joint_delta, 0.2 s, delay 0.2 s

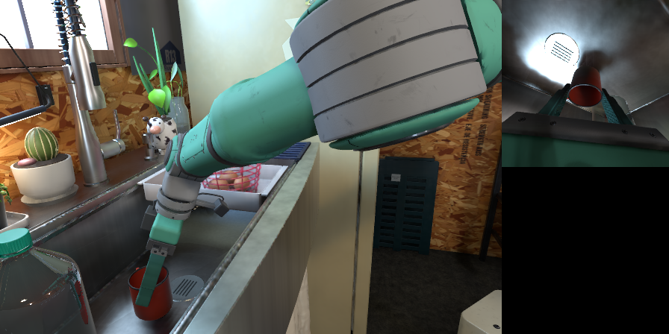R joints -11 89 112 99 121 61 102, 635 -358 818, 37 -16 -91, 39 92 0, 74. Camera 681 205 1222, -43 -85 -32, -88 47 -6

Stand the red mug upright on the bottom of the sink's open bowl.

R502494505495507496498486
